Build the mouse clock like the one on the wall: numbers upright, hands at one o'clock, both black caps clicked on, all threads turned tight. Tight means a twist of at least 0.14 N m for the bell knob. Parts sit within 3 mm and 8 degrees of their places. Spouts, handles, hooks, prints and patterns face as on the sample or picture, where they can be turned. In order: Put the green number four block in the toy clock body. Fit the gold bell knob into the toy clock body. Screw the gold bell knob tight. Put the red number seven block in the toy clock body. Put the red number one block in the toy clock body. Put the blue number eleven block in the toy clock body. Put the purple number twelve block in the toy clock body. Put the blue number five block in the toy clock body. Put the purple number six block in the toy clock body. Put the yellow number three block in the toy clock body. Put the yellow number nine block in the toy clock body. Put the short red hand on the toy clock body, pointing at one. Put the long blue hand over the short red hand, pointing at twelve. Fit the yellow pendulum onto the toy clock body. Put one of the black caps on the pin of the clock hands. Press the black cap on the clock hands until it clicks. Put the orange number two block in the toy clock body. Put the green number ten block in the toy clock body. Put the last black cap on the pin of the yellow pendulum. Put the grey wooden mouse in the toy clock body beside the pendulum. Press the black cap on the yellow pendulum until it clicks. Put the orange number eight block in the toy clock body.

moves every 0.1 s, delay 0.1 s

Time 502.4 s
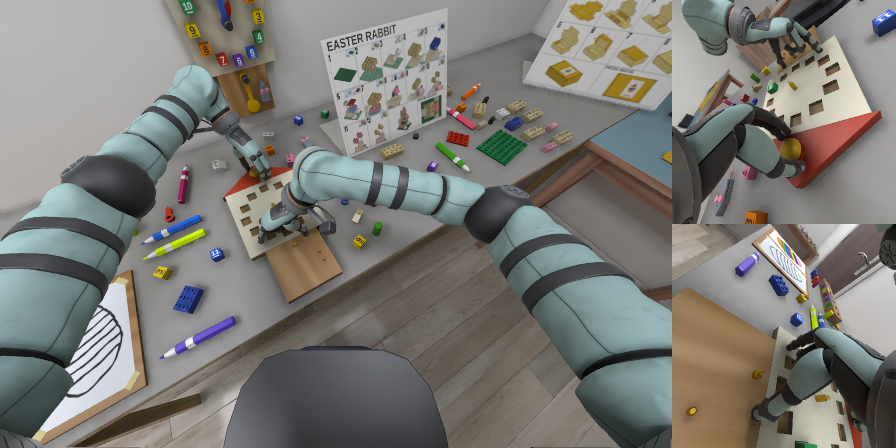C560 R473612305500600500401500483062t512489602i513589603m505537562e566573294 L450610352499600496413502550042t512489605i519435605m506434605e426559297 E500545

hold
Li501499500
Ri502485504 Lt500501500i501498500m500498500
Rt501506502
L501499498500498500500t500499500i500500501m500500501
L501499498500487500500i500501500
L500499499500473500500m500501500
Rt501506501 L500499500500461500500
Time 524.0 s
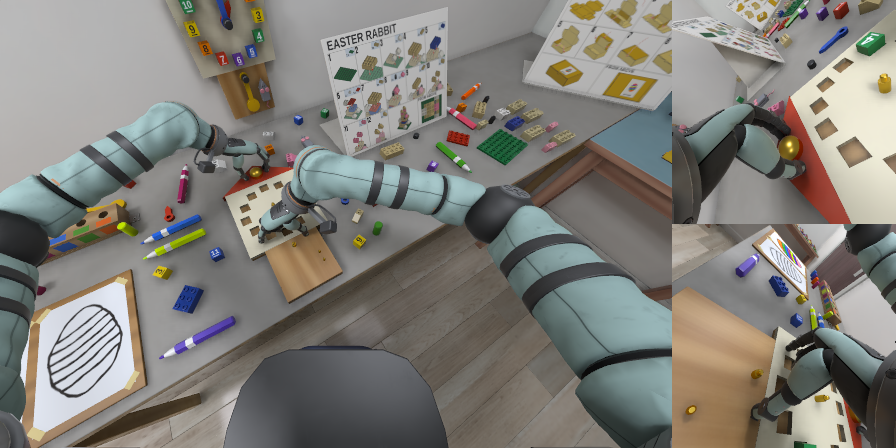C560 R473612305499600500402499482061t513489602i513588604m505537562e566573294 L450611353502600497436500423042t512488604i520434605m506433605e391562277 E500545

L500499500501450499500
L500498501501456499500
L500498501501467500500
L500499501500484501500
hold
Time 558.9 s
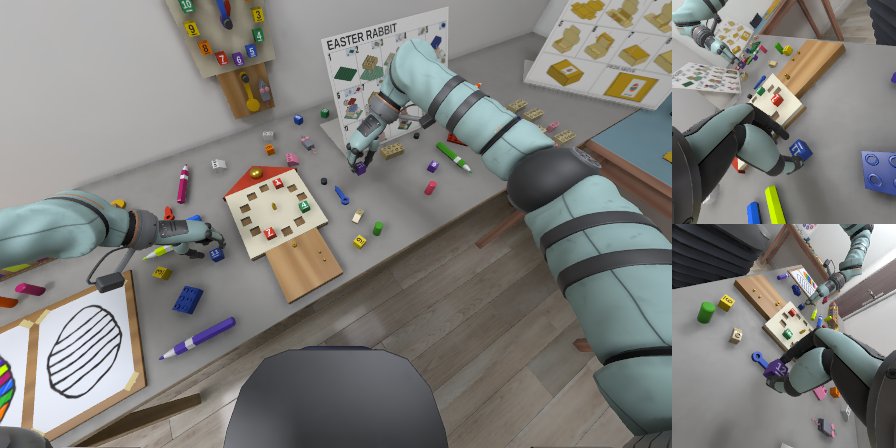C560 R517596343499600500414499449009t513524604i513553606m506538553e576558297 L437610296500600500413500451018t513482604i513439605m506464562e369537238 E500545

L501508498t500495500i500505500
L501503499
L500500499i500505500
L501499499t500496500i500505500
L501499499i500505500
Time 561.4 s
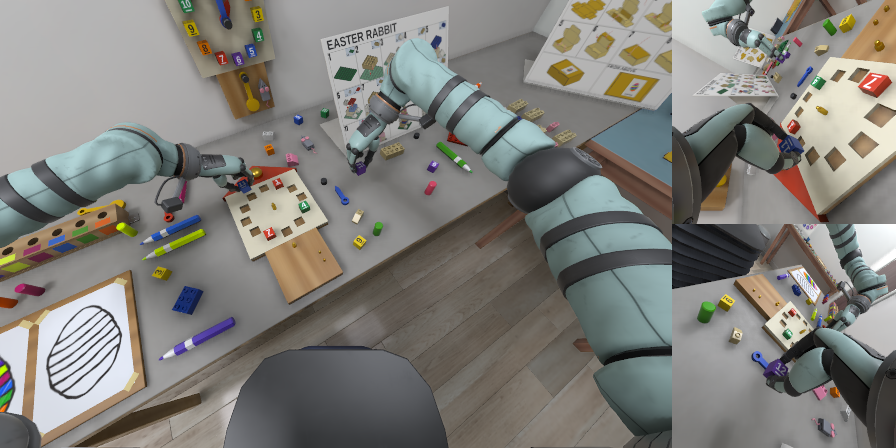C560 R517596343499600500414499449009t513524604i513553605m506538553e576558296 L450603334506598520413515453009t513476604i513447605m506462553e379560260 E500545

L501509499501500500500
hold
hold
L500499499
hold
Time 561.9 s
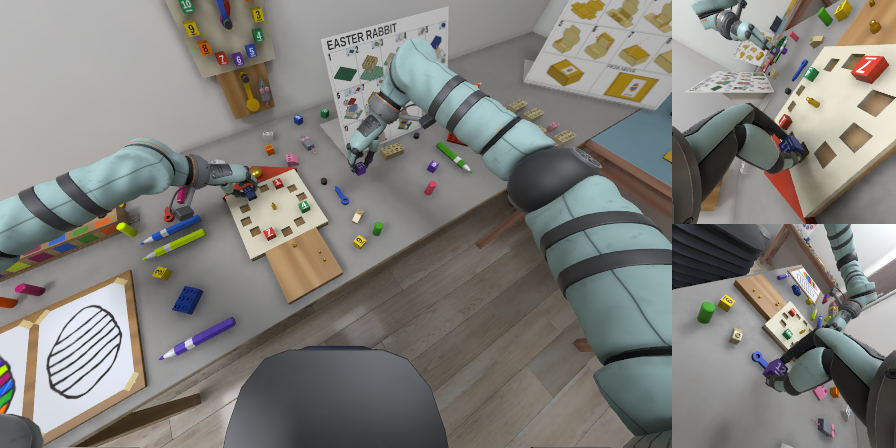C560 R517596343499600500414499449009t514524605i513553606m506538553e576558297 L450607334506597522413516453009t513476604i513447605m506462553e379562260 E500545

hold
L501499499
L500502499501500499500
L500503499
L500502499
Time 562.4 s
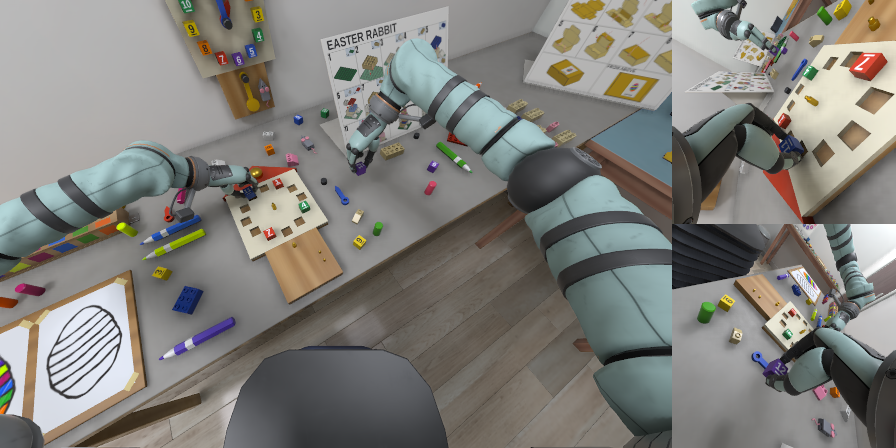C560 R517596343499600500414499449009t514524605i513553606m506538553e576558297 L450609334507597522413517453009t513476604i513447605m506462553e379563259 E500545

L501501498
L501500496
L500499496498500501500
L500499499494500502500
L501500501491500502500
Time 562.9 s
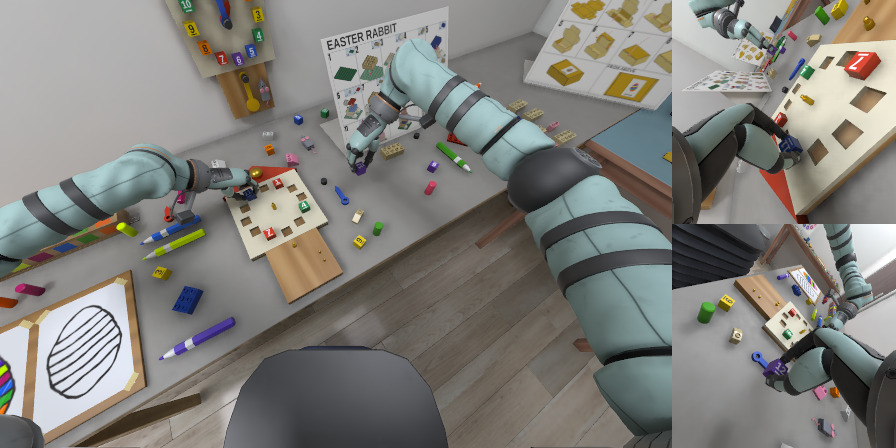C560 R517596343499600500414499449009t514524605i513553606m506538553e576558297 L450610333505598519413514452008t513475604i513446605m506462553e379562260 E500545

L502501502490500503500
L502501502490500503500
L501500502491500503500
L501499502493500502500
hold
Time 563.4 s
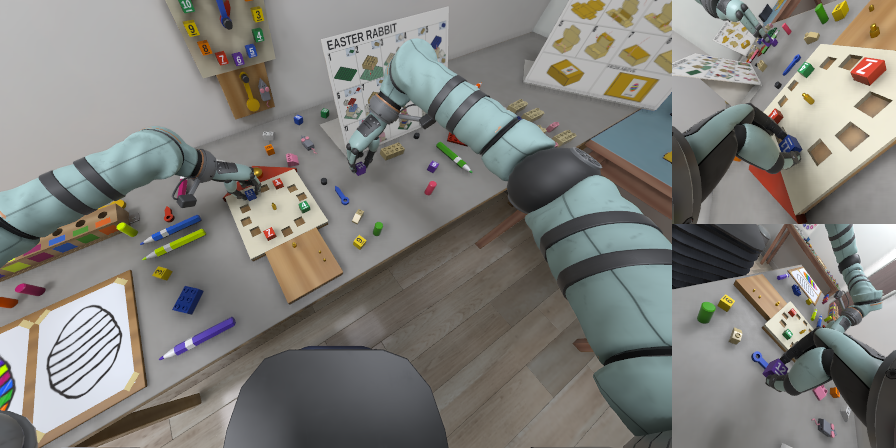C560 R517596343499600500414499449009t514524605i513553606m506538553e576558297 L450611334501600501413501451008t513475604i513446605m506462553e383561267 E500545

hold
hold
Lt500496499i501505499
Rt500509497i501490497 L501498499t500501500i500501500
Li500499500
Lt500501500i500498500
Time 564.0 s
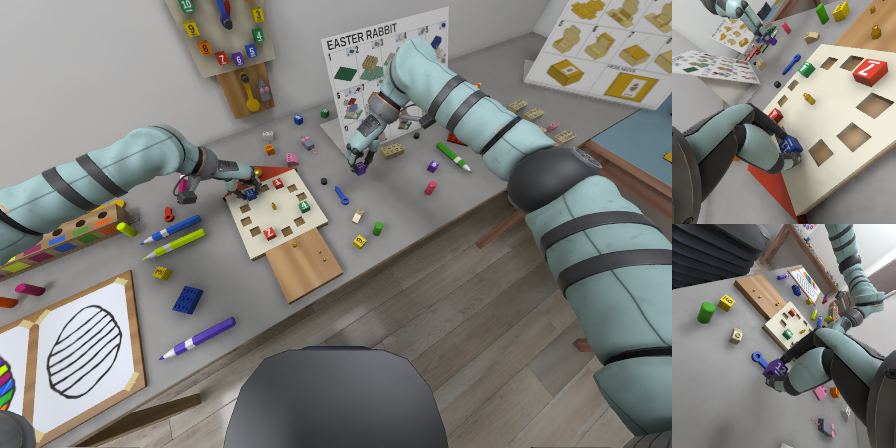C560 R517596343499600500414499449009t514524604i513553606m506538553e576558297 L450611334501600501413501451011t513477604i513446605m506462553e383561267 E500545

Lt500501500i500497500
Lt500503500i500497500
Li500497500
Lt500502500
R497496499500502500500 L500493499i500498500m500501504
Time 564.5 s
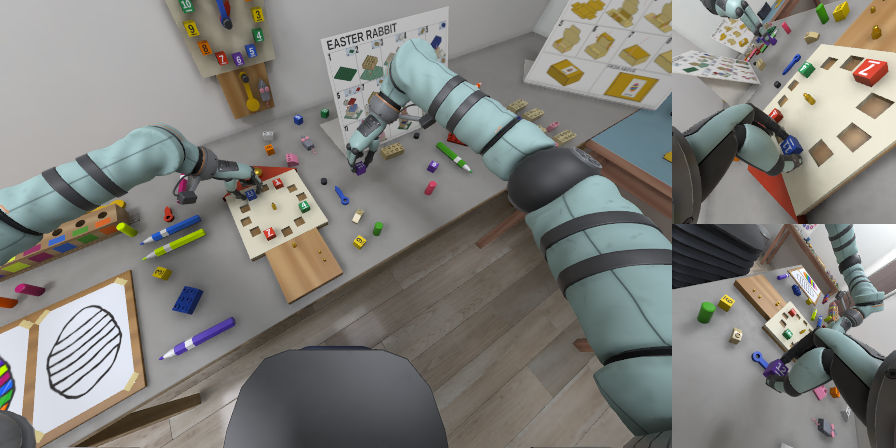C560 R517596343499600500414499449009t514524604i513553605m506538553e576558297 L450611334501600501413501451015t513480604i513442605m506462553e383561267 E500545

R490492498500507501500 L500484499t500502500m500502506
R481490497501513502500 L497473499m500501507
R470491497501520503500 L490463498t500501501i500499500m499500505
R463493497500526504500 L478464498t500501501m499499504
R460496497500529505500 L463477499499500500500m500500502
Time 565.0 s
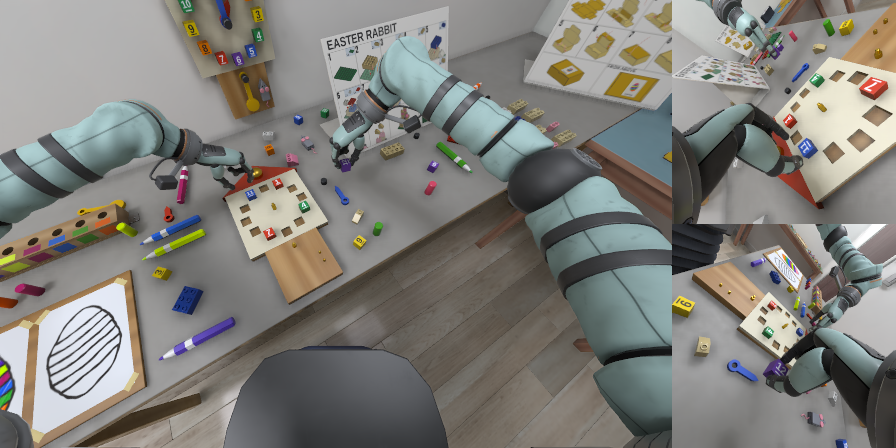C560 R504593342496600501403497477009t514524604i513553605m506538553e576558296 L445597334501600501413501451017t512482604i513440605m505464561e380553265 E500545

R459498498500531506500 L456489499m500500502
R459498498499531506500 L460497499
R460498497498531506500 L469502499500500501500
R461499497498532506500 L481504500
R461500497498532506500t499509498 L491504499
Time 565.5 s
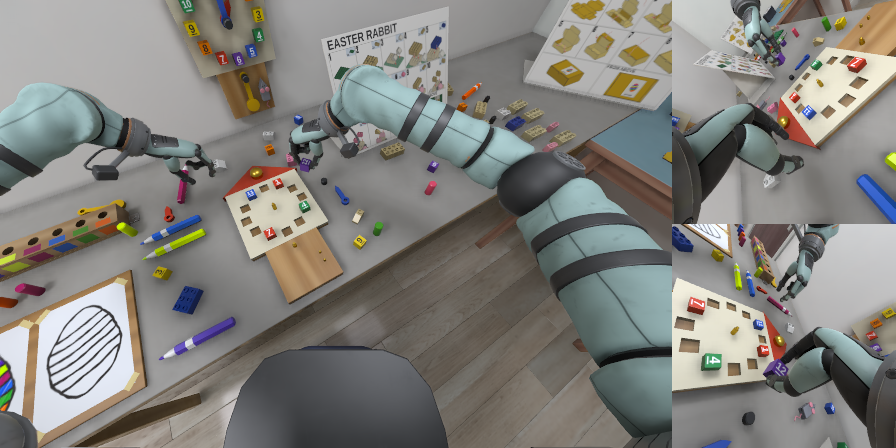C560 R482593342488599502407488535009t514524604i513553605m506538553e572559297 L426596335501600500413501451018t512482605i513439605m505464562e376550258 E500545

R460501497498531506500
R460505497497531506500
R461511497497530507500
R468517498497526506500
R480523498497521504500
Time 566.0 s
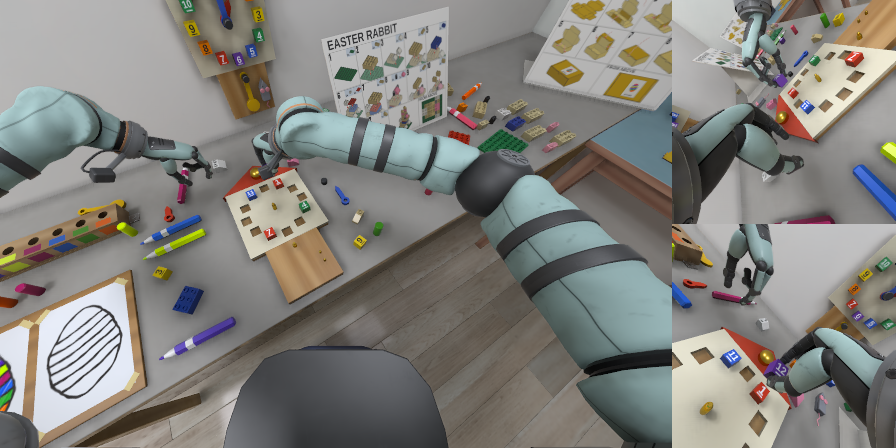C560 R460598342480598505441484579009t513524604i513553605m506538553e554561297 L425597335500600500413500451018t512482605i513439605m505464562e376550258 E500545

R490524498498515503500
R497519499
R501512499 L501498499
hold
hold
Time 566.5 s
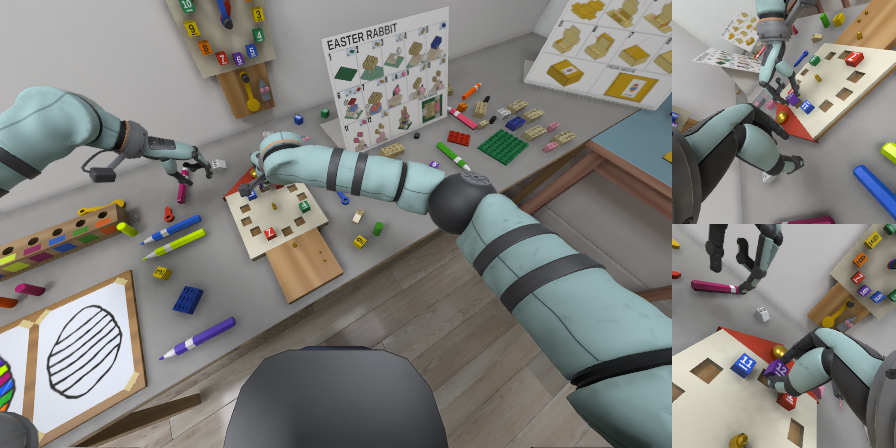C560 R457607341478597505452484586009t513524604i513553605m506538553e550567295 L425596335500600500413500451018t512482605i513439605m505464562e376550258 E500545

hold
R501499498500501500500
R500500497500502500500
R500502497
R501503497500501500500
R501502498
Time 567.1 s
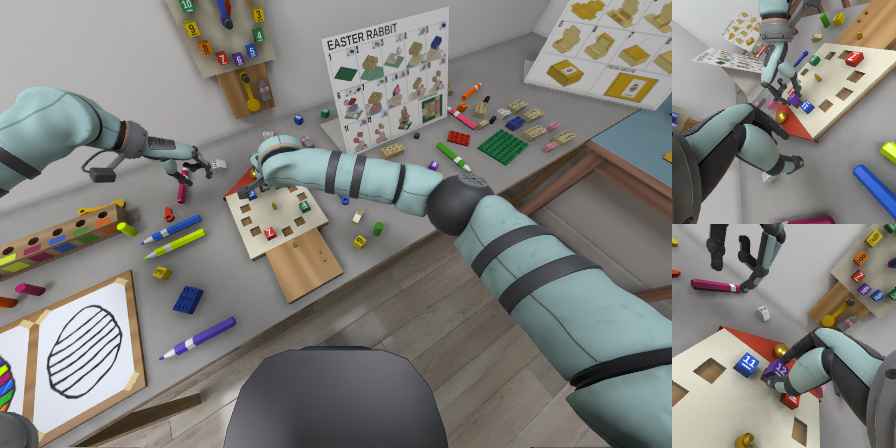C560 R457609341478597506453484587009t513524604i513553605m506538553e549568294 L425597335500600500413500451018t512482605i513439605m505464562e376550258 E500545

R501501499
R502501499
R504500498
R504499498500500499500
R501500499499500495500
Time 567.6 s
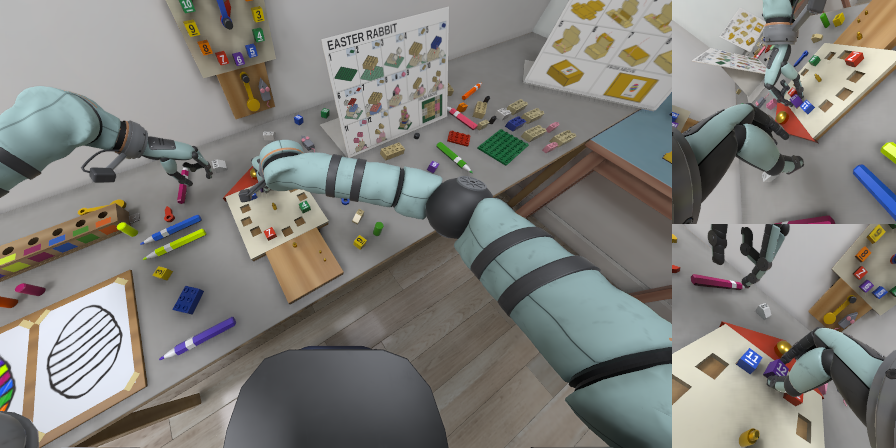C560 R458610341478597506454484587008t513525604i513554606m506538553e550569294 L425597335500600500413500451018t512482605i513439605m505464562e376550258 E500545

R499500499498500492500
R498500499497500490500
R498500499497500489500
R498499499497500490500t502508498e479487498
R499499499498500493500
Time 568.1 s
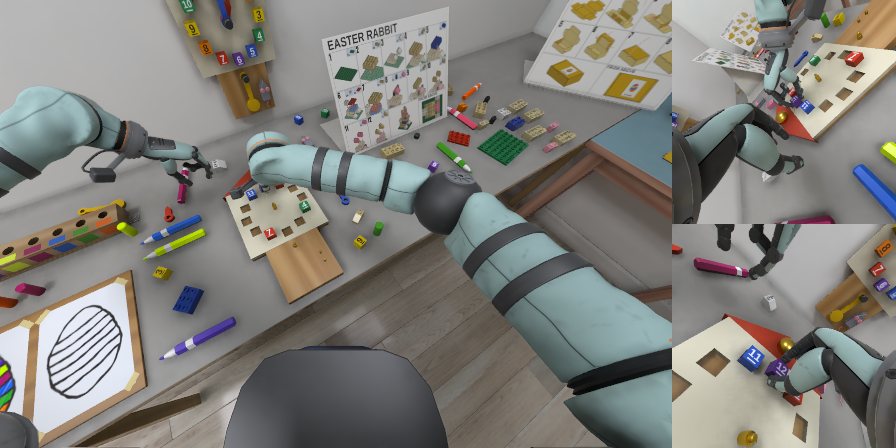C560 R457611341494600501452496588008t512525604i513554606m506538553e541563294 L425597335500600500413500451018t512482605i513439605m505464562e376550258 E500545

R500499499499500496500
hold
hold
R501498499t501507498i501491497
Rt500502499i500497499
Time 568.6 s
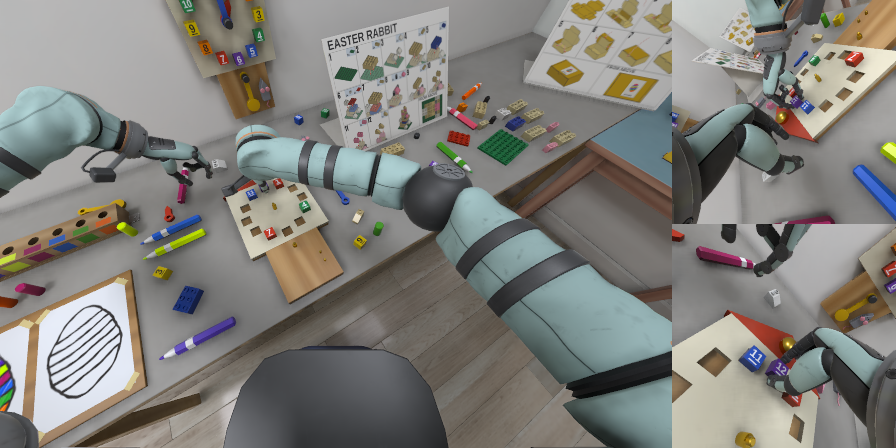C560 R457611341500600500452500588008t513525604i513554606m506538553e538562294 L425596335500600500413500451018t512482605i513439605m505464562e376550258 E500545

Rt500499500i500501500
Ri500502500
Rt500499500i500502500
Rt500498500i500502500
Rt500495500i500505500m500500501
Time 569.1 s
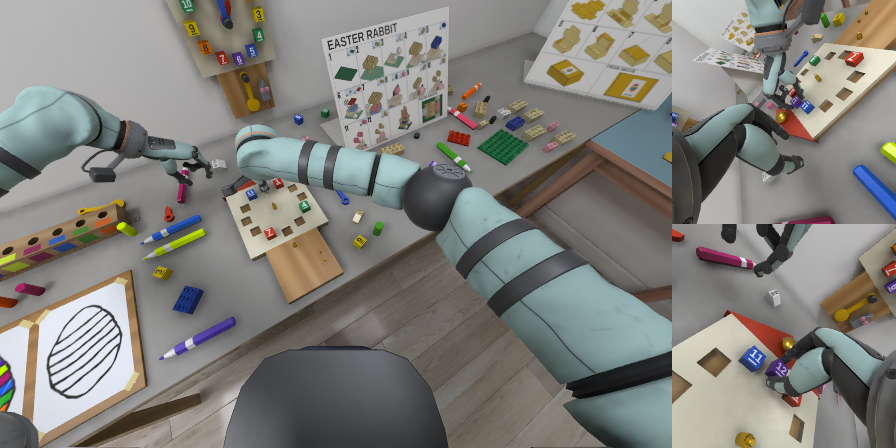C560 R457611341500600500452500588012t513523604i513556605m506538553e538562294 L425596335500600500413500451018t512482605i513439605m505464562e376550258 E500545

Rm500499505
Ri500503500m500498506
R501497498m500499506
R501489498m499500505
R502479499
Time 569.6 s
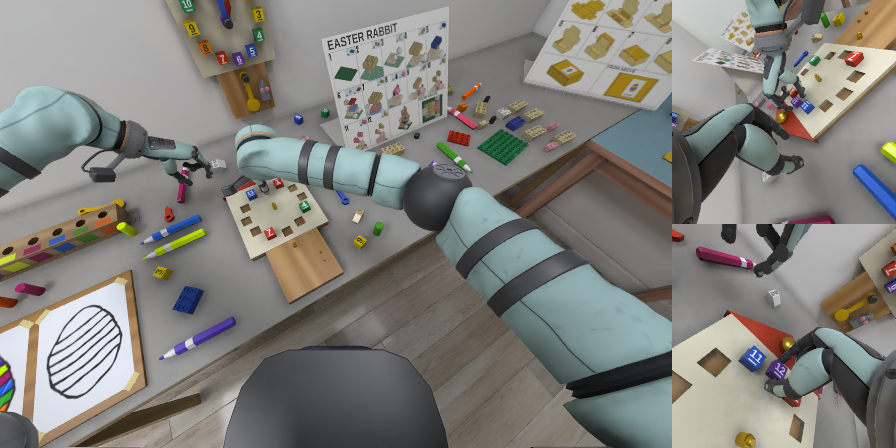C560 R457610341500600500452500588017t513518604i513561605m506536559e539561294 L425596335500600500413500451018t512482605i513439605m505464562e376550258 E500545

R508469499
R516462499
R530468499
R543481499500500500500
R546493499e543499506
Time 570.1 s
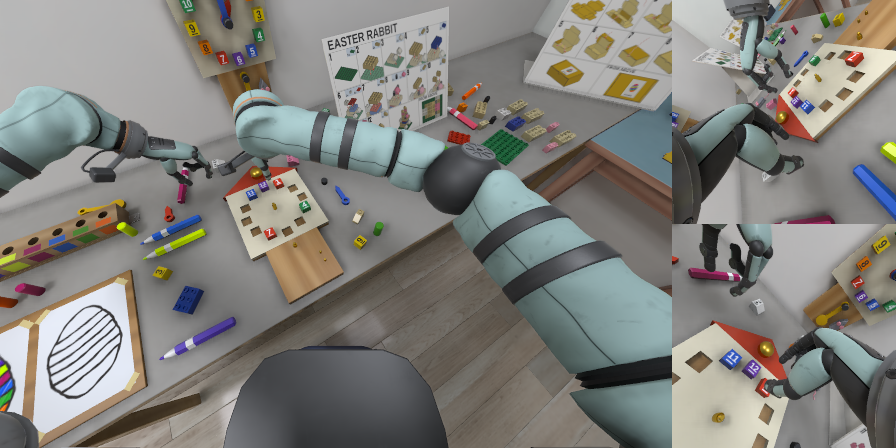C560 R466595341499600500452499588018t513518604i513561605m505536562e553556298 L425597335500600500413500451018t512482605i513439605m505464562e376550258 E500545

R540499499
R528504498
R516506499
R508504499
hold
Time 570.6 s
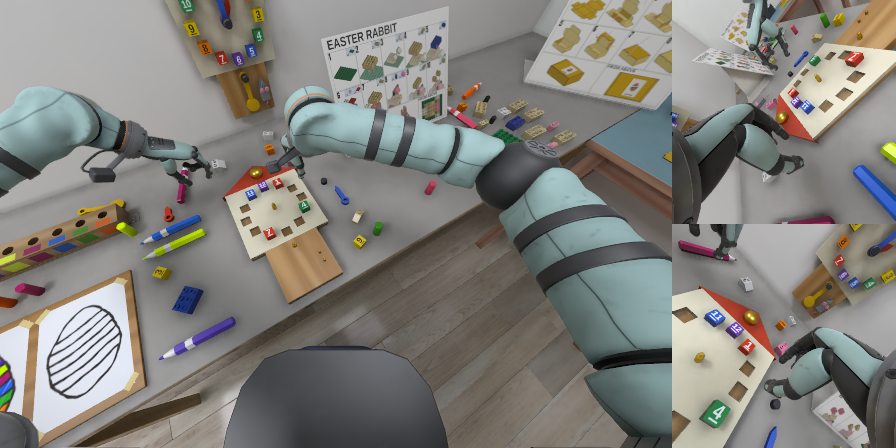C560 R481596341499600500452500588018t513518604i513561605m505536562e565557298 L425596335500600500413500451018t512482605i513439605m505464562e376550258 E500545

hold
hold
B503495500
B508486501
B514475501
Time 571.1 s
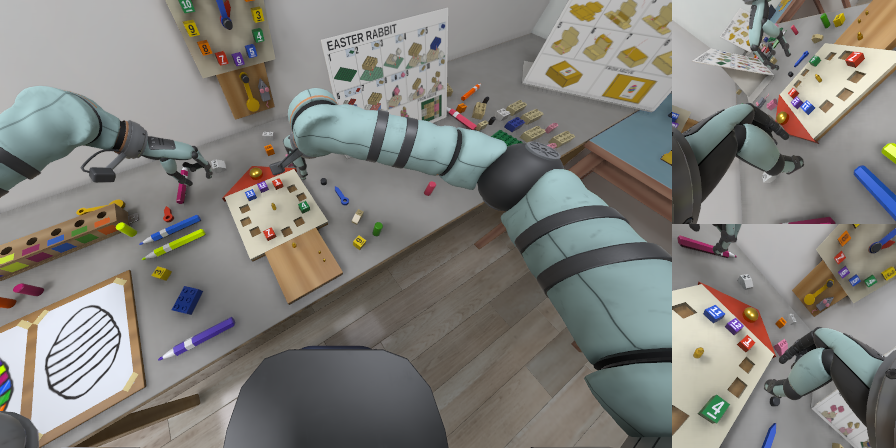C560 R482596341500600500452500588018t513518604i513561605m505536562e567557299 L426597335501600501413501451018t512482605i513439605m505464562e378550259 E500545

B521464501
B526456501
B529450501
B530447501
B530447502
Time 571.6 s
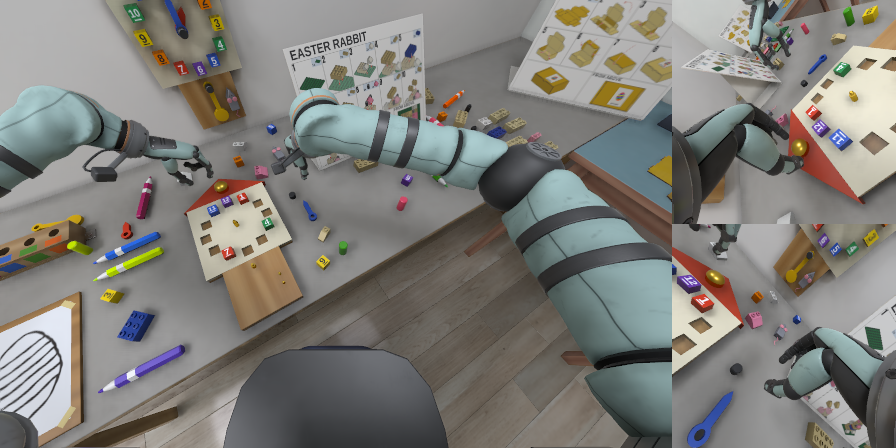C560 R482596341500600500452500588018t513518604i513561605m505536562e565557298 L425596335500600500413500451018t512482605i513439605m505464562e376550258 E500545

B529450502
B526456501
B521464500
B515473500
B509484501
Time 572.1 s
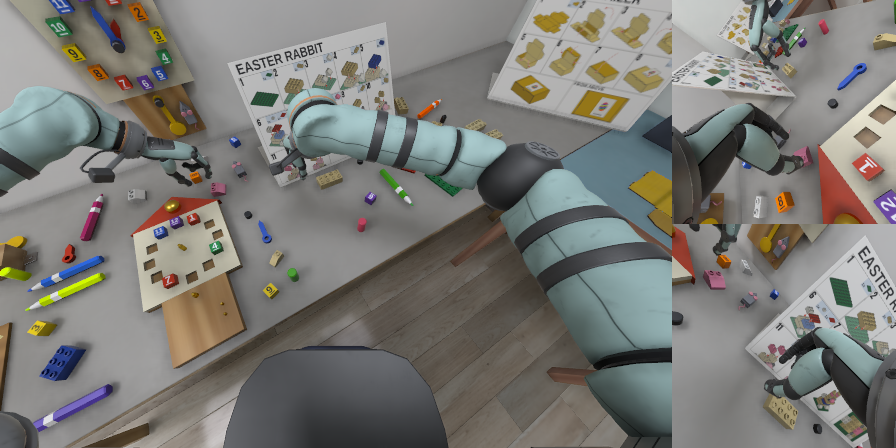C560 R481596340499600500452500588018t513518604i513561605m505536562e564557297 L424596334500600500413500451018t512482605i513439605m505464562e374550256 E500545

hold
hold
hold
hold
hold
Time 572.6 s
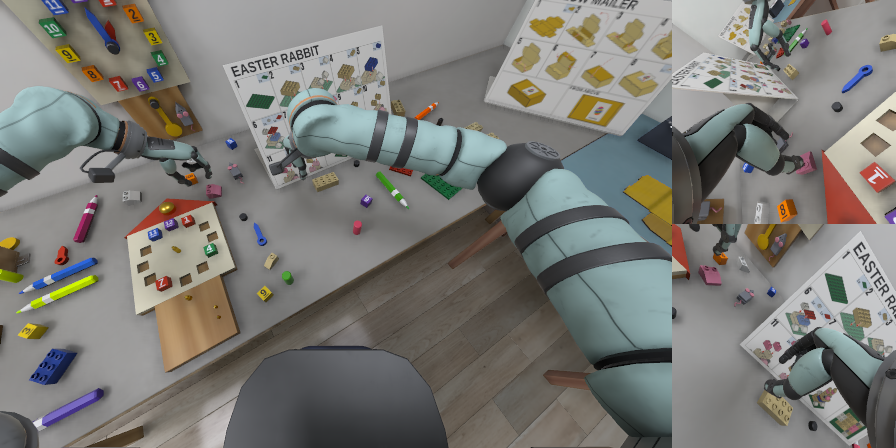C560 R482596341500600500452500588018t513518604i513561605m505536562e565557298 L425597335500600500413501451018t512482605i513439605m505464562e376550258 E500545

hold
hold
hold
hold
hold
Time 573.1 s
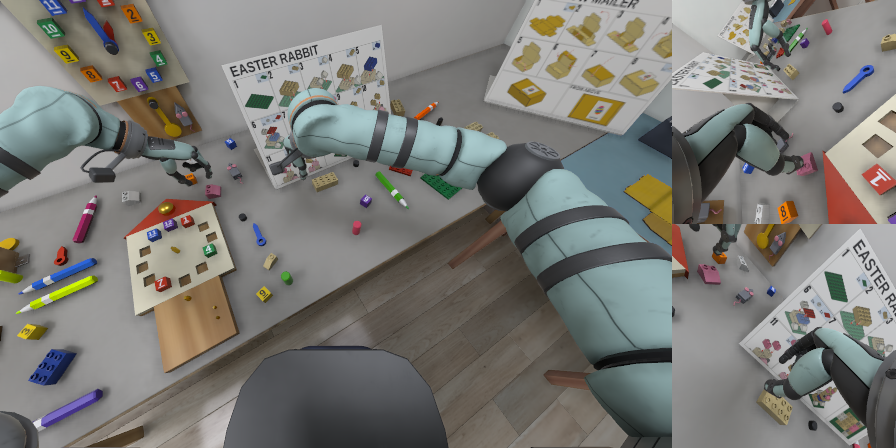C560 R482596340500600500452500588018t513518604i513561605m505536562e565557298 L425596335500600500413500451018t512482605i513439605m505464562e376550258 E500545

R507494498500493500500 L502493507501499501500
R513490496500485500500 L501489516502497502500
R520491495500477500500 L501490527504494504500
R526494494500471500500 L502492537505492506500
R528495493500466500500 L502494544506491507500
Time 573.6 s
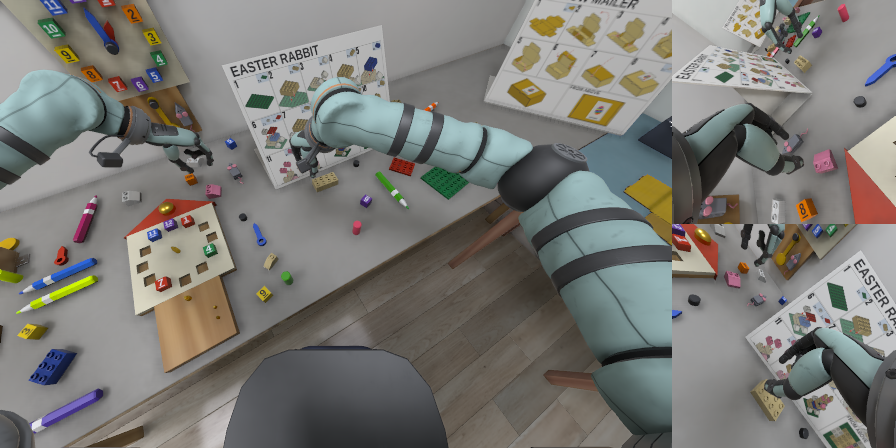C560 R489593339500600500426500568018t513518604i513561605m505536562e576557297 L425593346495600505417498444018t512482605i513439605m505464562e381551265 E500545

R528496493499464500500 L501497547508490507500
R528497493499464500500 L501499547509490507500
R527498493500464500500 L501499546509489507500
R526499493500463500500 L501502545509489507500
R526500493499463500500 L502507543509491507500
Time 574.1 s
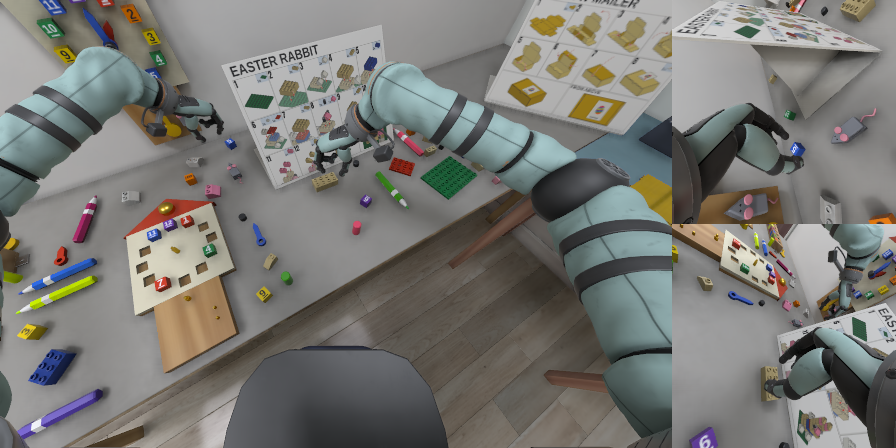C560 R504593335500600501400500506018t513518604i513561605m505536562e585560293 L425594373481597516429498429018t512482605i513439605m505464562e394554281 E500545

R526501493499463500500 L502513534507493505500
R526502493499463499500 L501517522506494504500
R527504492499464499500 L500516510
R526507492500465499500 L500512502
R521511494500469499500 L500505499
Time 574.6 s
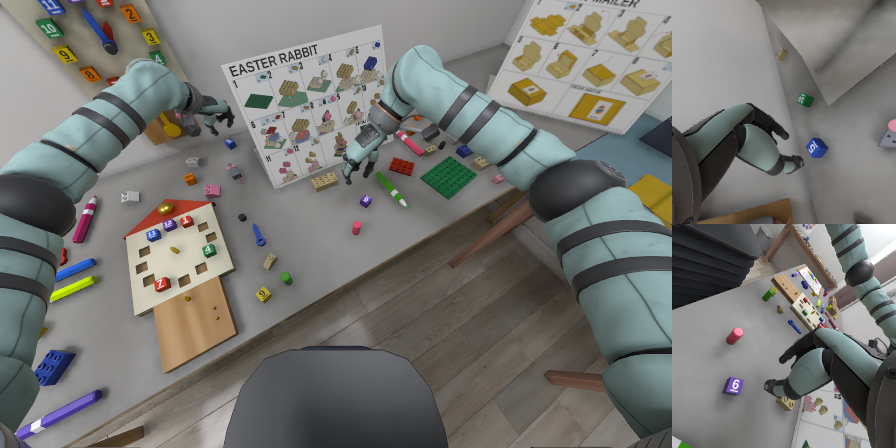C560 R518595332499600500419499442018t513518604i513561605m505536562e584560294 L425602384474594521435499424018t512482605i513439605m505464562e403559286 E500545

R515515495500475499500
R509515497500485499500
R504512498500493499500
R501506498
R501501498500499500500
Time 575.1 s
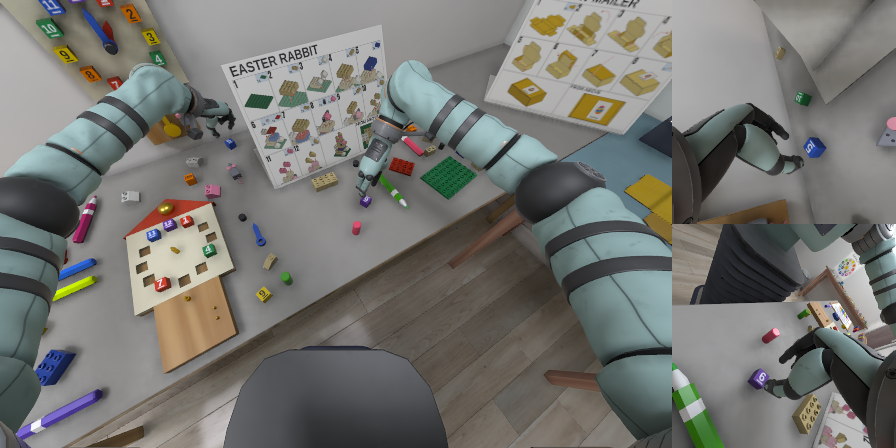C560 R522602331500600500436500423018t513518604i513561605m505536562e580562294 L425603384474594521435500424018t512482605i513439605m505464562e403559286 E500545

hold
hold
hold
L501506499501499500500
R500499499 L500513499
L500516498501500501500
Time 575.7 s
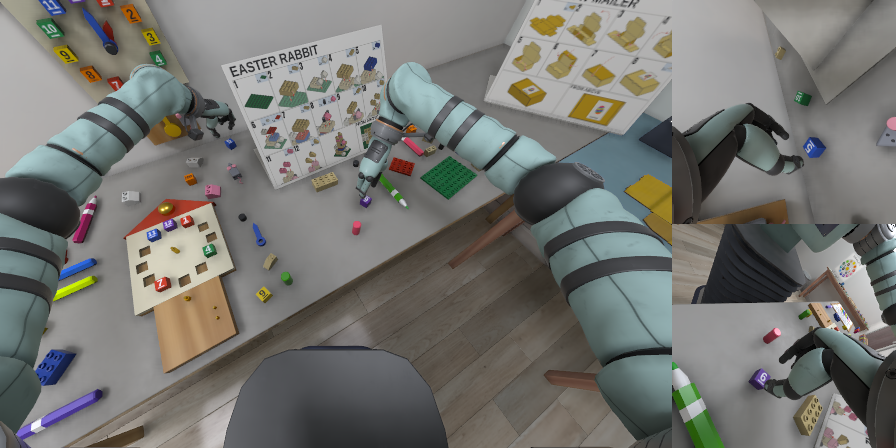C560 R522603331500600500437500423018t513518604i513561605m505536562e580562294 L425605384474594522436500423018t512482605i513439605m505464562e404561286 E500545

L500516498
L501513498
L501509498t500496500i500502500
L501505499t500494500i500504500
R501498499 L501502499t500494500i500504500
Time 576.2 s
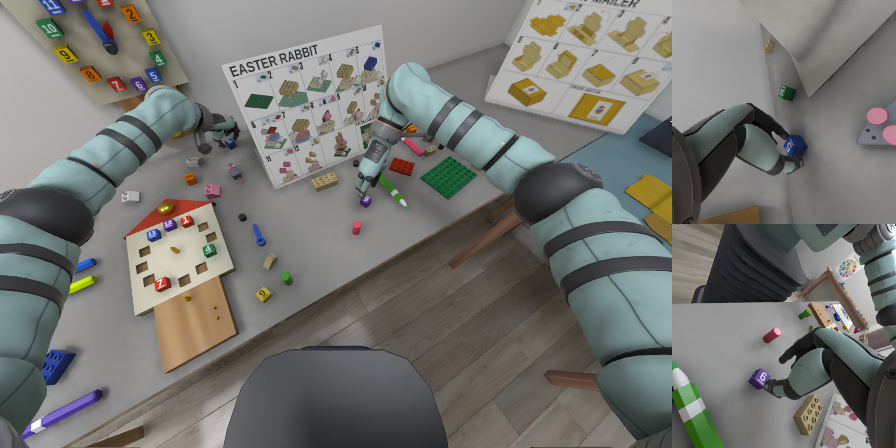C560 R522603331500600500437500423018t513518604i513561605m505536562e580562294 L425613384473594522436500423016t513480605i513440605m505464562e405564286 E500545

Lt500495500i500504500
Lt500495500i500504500
Lt500495500i500505500
Lt500497499i500503499
L500498498t501494498i501506498m500500498
Lt501491497i501509497m500500497
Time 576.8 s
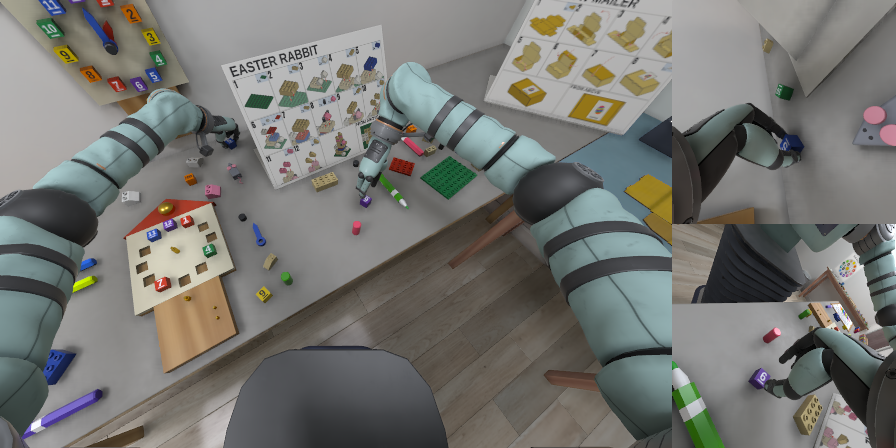C560 R522603331500600500437500423018t513518604i513561605m505536562e580562294 L425614384473594522436500423008t513475605i513444605m505464562e405564286 E500545

L501496498
L501489498t501490497i501509498m500500497
R501498498500500499500 L501479498500500499500m500500497
L501468497498500498500e498484503
L500461493496500496500m500500497e496480503
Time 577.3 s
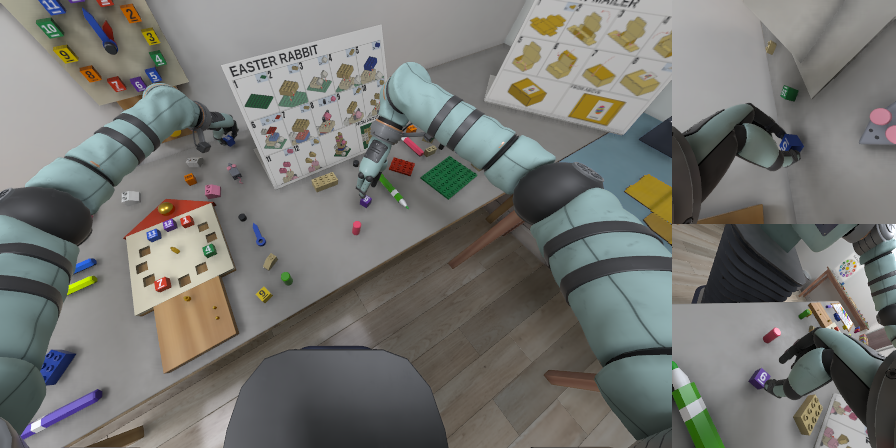C560 R522602331501600500437500423018t513518604i513561605m505536562e580562294 L425608384474594522436501423007t513473604i513444605m505464558e403560286 E500545

L499463482494500492500
L499470471492500489500
L499483464490500489500i502510497m500500498
L499493461490501489500
L499499465492501490500
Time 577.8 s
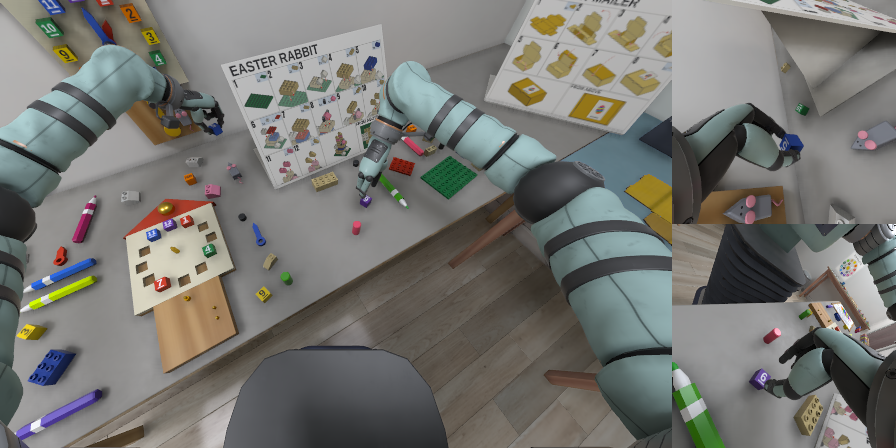C560 R522602331501600500437500423018t513518604i513561605m505536562e580562294 L424594371490599509436500423007t513473604i513445605m505464555e392554278 E500545

L500502471494500493500t500491498m500499499
R501499499 L501505480495500495500
L501505488497500497500
L500503494
L501500497499500499500
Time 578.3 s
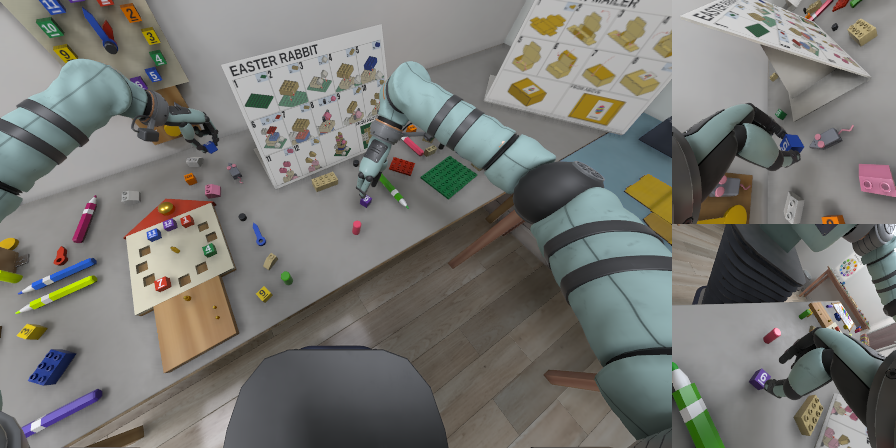C560 R522602331501600500437500423018t513518604i513561605m505536562e580562294 L424596359500600500436500423008t512474605i513445605m505463553e386555272 E500545

hold
L501498499
R501500499
R500506499
R500512499
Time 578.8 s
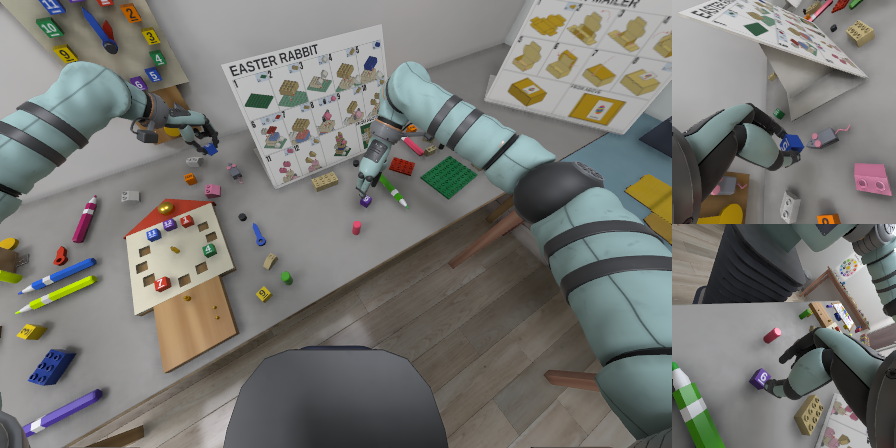C560 R522603331501600500437500423018t513518604i513561605m505536562e580563294 L424596359501600500436500423008t512474605i513445605m505463553e386555273 E500545

R500515499501500501500
R500516499
R501514499 Lt502490497i501509498m500499499
R501510499500500500500t500503500i500497500
R501506498t500505500i500494500
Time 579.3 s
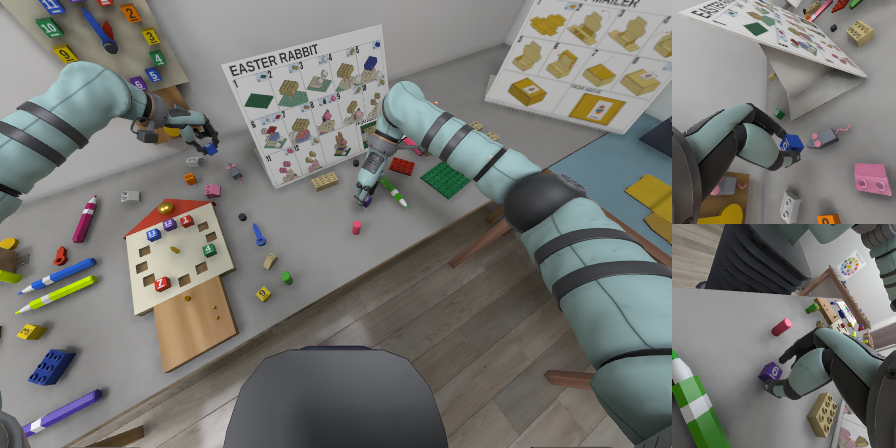C560 R522612331500600500437500423018t513518604i513561605m505536562e578568293 L424596359501600500436500423008t513474605i513445605m505462553e386555273 E500545

R501503498
Rt500504500i500494500
Rt499504500i500494500
R500498499t500504500i501494500
Rt500503499i500496499
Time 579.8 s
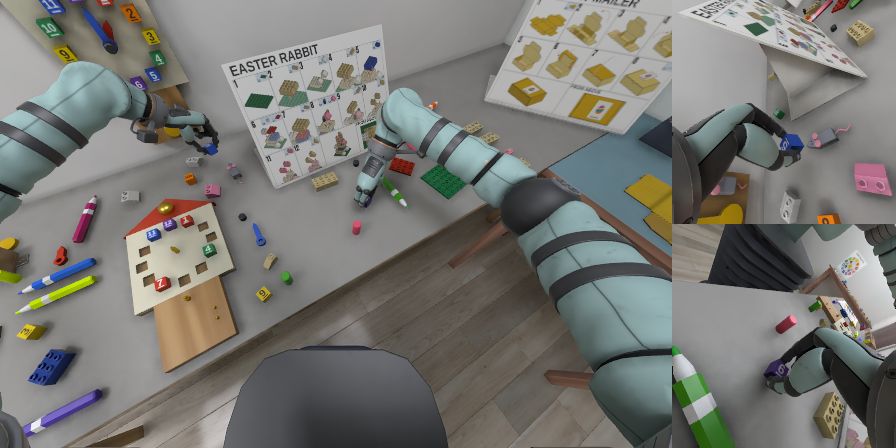C560 R522613331500600500437500423009t513523605i513554606m505536562e578568293 L424596359501600500436500423008t513473604i513444605m505462552e386555273 E500545

Rt501507498i501493497m500500498
Rt501510497i501491496m500500497
R501497499
R501491499t501511497i501490497m500500497
R501484498
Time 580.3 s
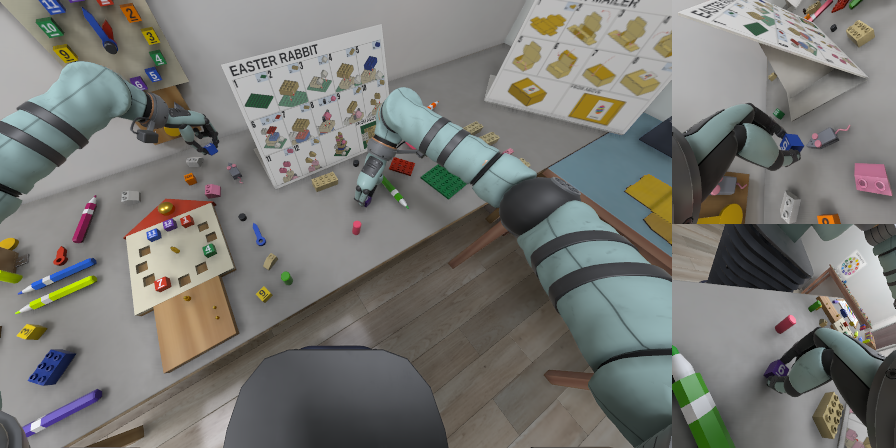C560 R522613331500600500437500423008t513524604i513553605m505536559e578567293 L424596359501600500436500423008t513473604i513444605m505462552e386555273 E500545

R501476498m500500497
R501472499
R501472499
R501476499t501510498m500500498
R501483499
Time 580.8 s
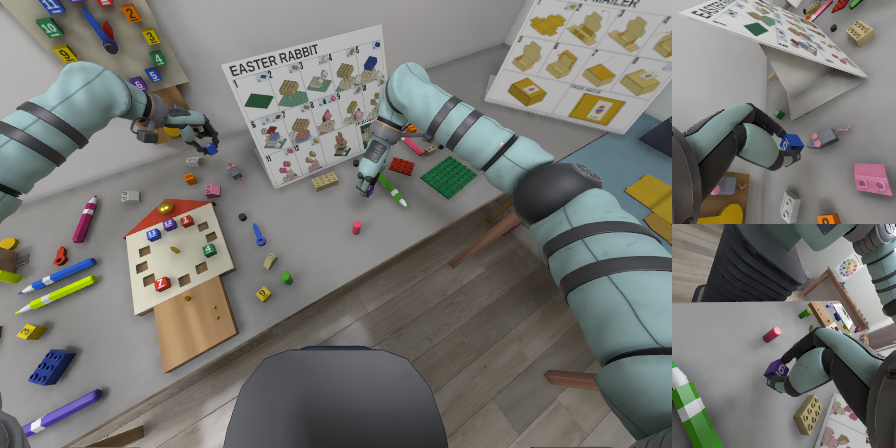C560 R522600331500600500437500423008t513524604i513553605m505536556e580560295 L424596359501600500436500423008t513473604i513444605m505462552e386555273 E500545

R501488499
Rt501510497m500501498
R501497498
hold
hold
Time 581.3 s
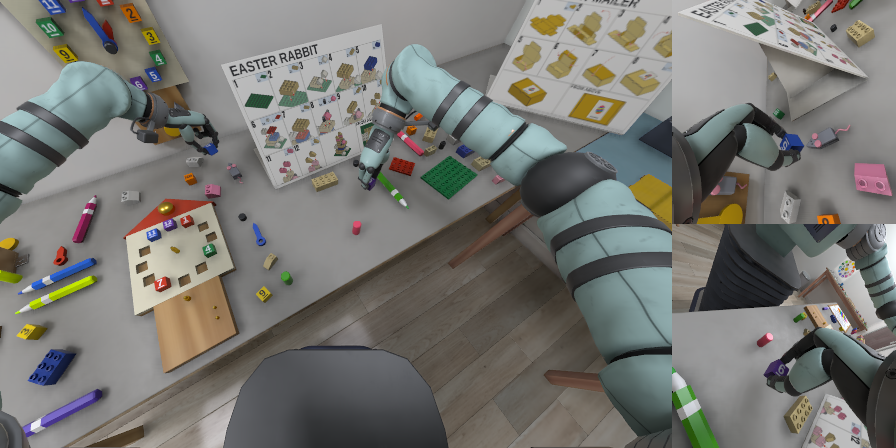C560 R522596331500600500437500423009t513524604i513553605m505537553e581558295 L424596359501600500436500423008t513473604i513444605m505462552e386555273 E500545

B500501501
B497507507
R500499499 B492519517
B486533529
L494499496501500499500 B481543538
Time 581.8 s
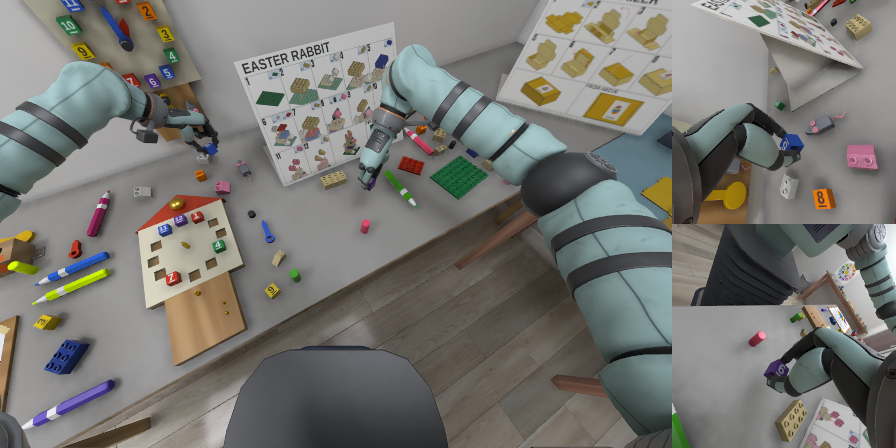C560 R521597330499600500437499423009t513524604i513553605m505537553e578558294 L423596358500600499436499423008t513473604i513444605m505462552e383555271 E500545

L494499497 B477549545
B476552547
B477550545
B480544540
B484535532
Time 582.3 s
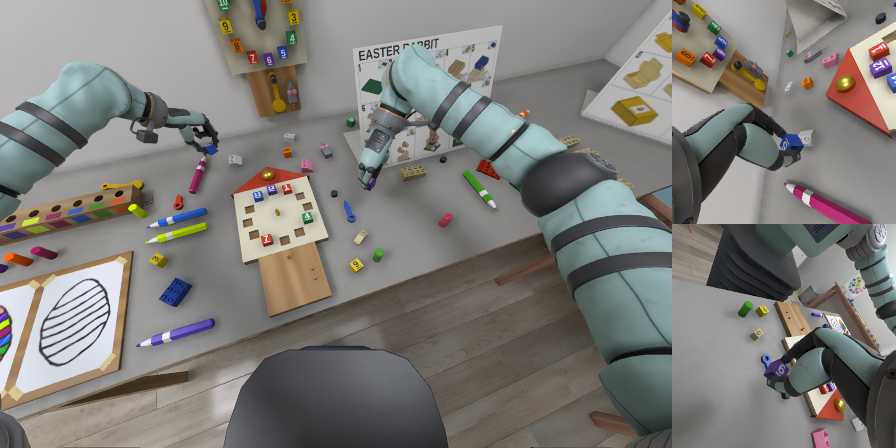C560 R522596331500600500437500423009t513524604i513553605m505537553e582559295 L425596359501600500436501423008t513473604i513444605m505462552e388555273 E500545

B490523522
B496510510
hold
hold
hold
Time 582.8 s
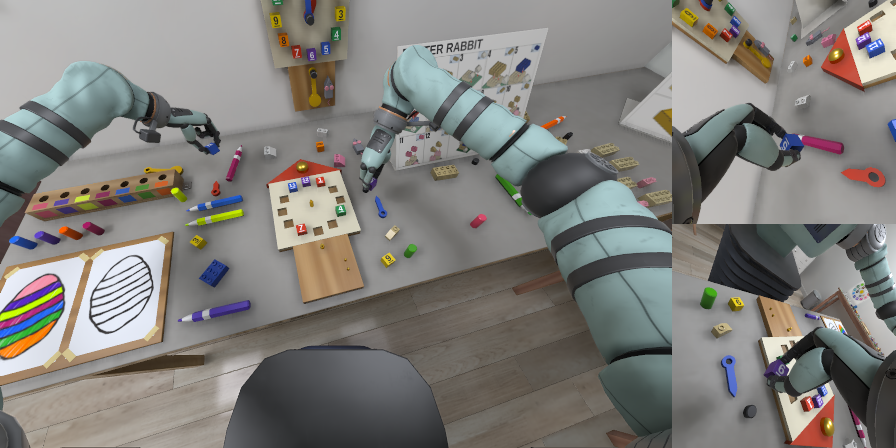C560 R522597331499600500436500423009t513524604i513553605m505537553e580559295 L425596359500600500436500424008t513473604i513444605m505462552e386555273 E500545

hold
hold
hold
hold
hold
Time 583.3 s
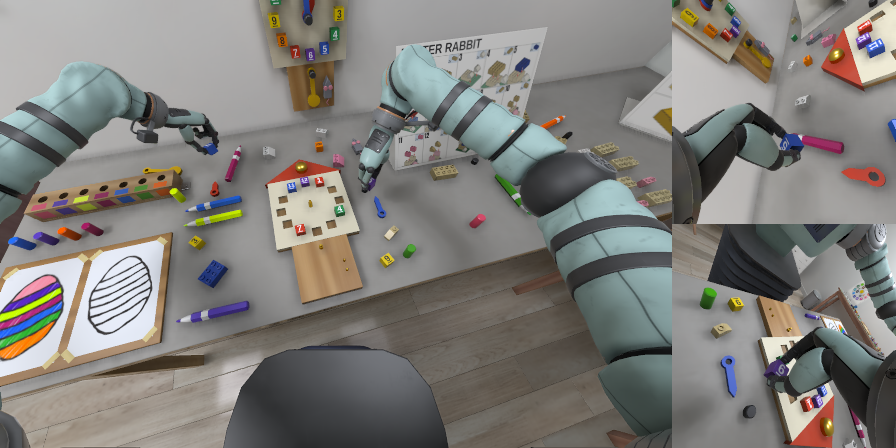C560 R522596331500600500437500423009t513524604i513553605m505537553e581558295 L424596359501600500436500423008t513473604i513444605m505462552e387555273 E500545

hold
R508498495 L508493494501502501500
R516498491 L517489488501503501500
R524498487 L529489482501505502500
R529498484 L539492477501508503500
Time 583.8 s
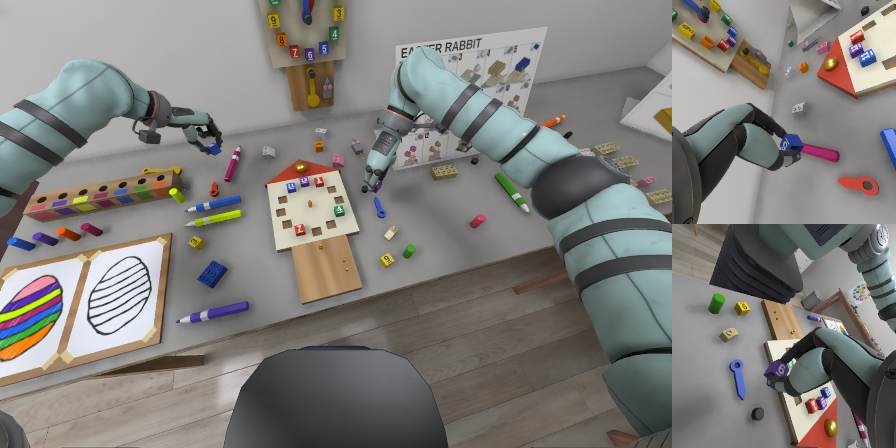C560 R528596328500600500437500423009t513524604i513553605m505537553e588559293 L431593355499600501432500427008t513473604i513444605m505462552e385554271 E500545

R529499485 L545495473502510503500
R525499487 L547497471502511503500t500492497i501510497
R517498491 L547498471502511503500
R511498494 L547499472501512504500
R505499496 L547499472501512504500
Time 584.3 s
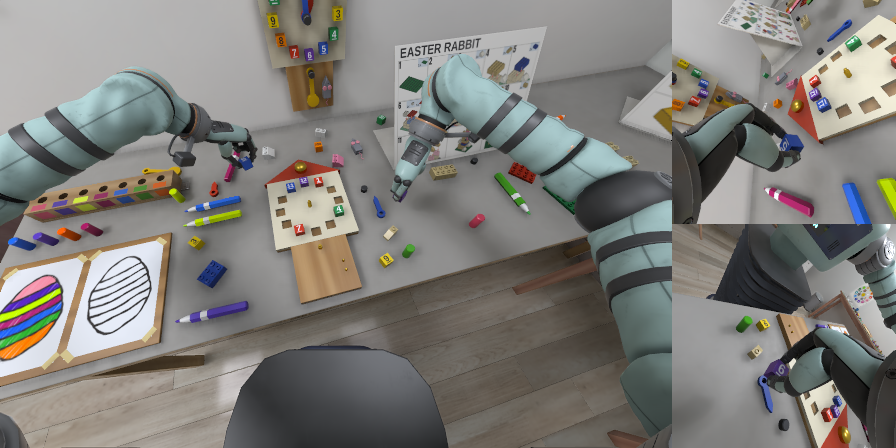C560 R539596322500600500437500423009t513524604i513553605m505537553e599559287 L456593340492599506419497442008t513474604i513445605m505462552e387554274 E500545

R502499498 L547498471501512504500
L547498471501512504500
L547499471501512505500
L547500471501512505500
L546501472501512504500
